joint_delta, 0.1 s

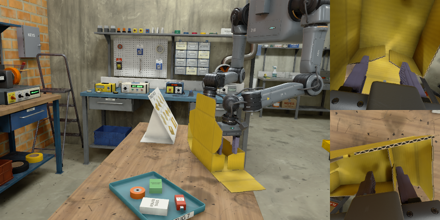R joints -5 5 -34 100 -1 -80 44, 378 -29 162, 20 12 -97, -14 -98 -14, 42. L joints -2 5 -5 85 -31 -81 -62, 405 209 90, 1 0 -100, -99 15 -1, 61. Torso joints 713. Base. Camera 1067 1103 482, -37 -91 -20, -93 38 3

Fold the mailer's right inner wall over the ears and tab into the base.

R434497606565451500443500 L493505493489504513502501 B500500500
